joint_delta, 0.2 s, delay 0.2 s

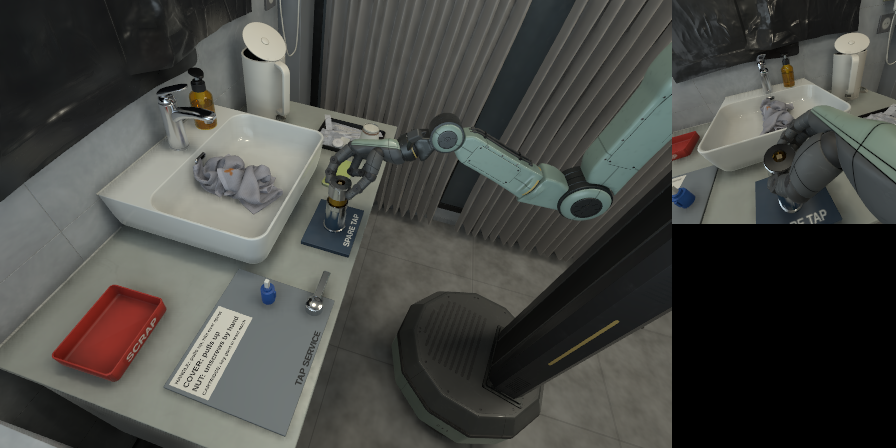R joints -17 -5 115 9 -55 48, 568 230 153, 21 67 -71, 96 -29 0, 45, tips 20 25 149, 31 88 150, 8 89 150, -14 50 68. Torso joints 718. Base. Camera 316 792 684, 28 -62 -74, -86 -50 10

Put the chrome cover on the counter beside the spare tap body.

R502519558498424513485t505548481i497472492m499473490r500502499
